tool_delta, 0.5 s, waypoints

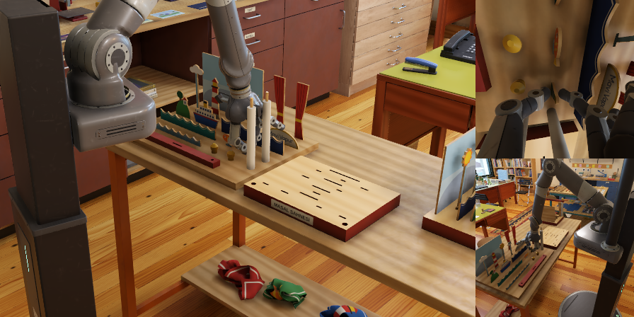R 37 862 1851, 14 98 15, 67 -21 71, 14, tips 0 -20 176, 30 125 157, 0 17 178, -30 119 162. Base. Camera 917, 0 44 90, 100 0 0

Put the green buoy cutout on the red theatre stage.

R500500500499500500487t500508500i500500500m500494500r500506495 B501500500
